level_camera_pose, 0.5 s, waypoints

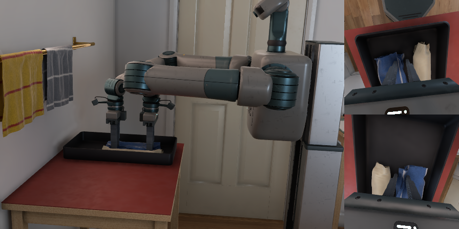R -225 519 1570, 0 100 0, 9 0 100, 31. L -76 519 1555, 0 100 0, -9 0 -100, 30. Base. Camera 539, 1 23 97, 100 -3 0
R444630642500600500509500600031 L481630639500600500491500400030 B500500500

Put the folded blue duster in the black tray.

R444630642500600500509500600035 L481630638500600500491500400035
